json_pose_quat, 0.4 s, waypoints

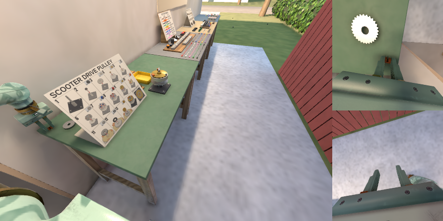R 367 -458 182, 1 -42 -91, -100 2 -2, 46. L 307 734 20, 0 0 -100, -99 17 0, 17. Base. Camera 148 28 522, 67 25 -70, 35 -94 0
{"right": {"position": [0.367, -0.458, 0.182], "rotation": [0.149, 0.683, -0.697, 0.158], "gripper": 0.046}, "left": {"position": [0.307, 0.734, 0.020], "rotation": [0.000, 0.644, -0.765, 0.001], "gripper": 0.017}, "base": [0.000, 0.000, 0.000]}

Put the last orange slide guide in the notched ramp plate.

{"left": {"position": [0.309, 0.732, 0.040], "gripper": 0.000}}
